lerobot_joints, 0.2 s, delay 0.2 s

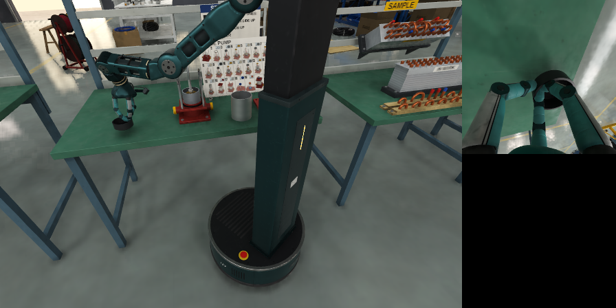R joints -35 46 51 -24 -100 -87, 519 304 836, -13 24 -96, -45 85 28, 0, tips 0 -13 150, 5 3 152, -6 3 152. Torso joints 656. Base. Camera -457 630 1328, 56 -56 -62, -72 -69 -3
{"j1.pos": -35.1, "j2.pos": 45.9, "j3.pos": 51.5, "j4.pos": -24.2, "j5.pos": -99.5, "j6.pos": -86.6, "grip.pos": 0, "thumb_x.pos": 0.0, "thumb_y.pos": -13.3, "thumb_z.pos": 149.5, "index_x.pos": 4.9, "index_y.pos": 2.8, "index_z.pos": 151.7, "middle_x.pos": -5.5, "middle_y.pos": 3.2, "middle_z.pos": 151.6, "t1.pos": 655.9, "forward.pos": 0.0, "left.pos": 0.0, "turn_left.pos": 0.0}

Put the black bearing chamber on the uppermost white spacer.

{"j1.pos": -35.7, "j2.pos": 42.0, "j3.pos": 63.7, "j4.pos": -26.8, "j5.pos": -105.6, "j6.pos": -87.1, "grip.pos": 8, "thumb_x.pos": 0.0, "thumb_y.pos": -1.1, "thumb_z.pos": 142.8, "index_x.pos": -17.9, "index_y.pos": -10.5, "index_z.pos": 133.8, "middle_x.pos": 17.4, "middle_y.pos": -10.2, "middle_z.pos": 133.7, "t1.pos": 655.9, "forward.pos": 0.0, "left.pos": 0.0, "turn_left.pos": 0.0}
